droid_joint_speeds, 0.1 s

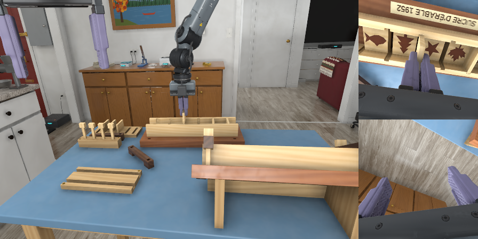R joints 124 -7 -122 117 -44 16 -149, 317 46 1227, 0 0 -100, 0 100 0, 94. L joints -21 87 -90 116 24 -28 45, -65 435 958, 0 0 -100, 54 84 0, 7. Torso joints 765. Base. Camera 680 42 1263, -83 41 -37, 46 89 -5

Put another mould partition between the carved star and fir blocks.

[0.00, 0.00, 0.00, 0.00, 0.00, 0.00, 0.00, 0.00, 0.02, -0.10, 0.03, -0.12, -0.06, 0.01, 0.03, 1.00, 0.000, 0.000, 0.000, 0.00]
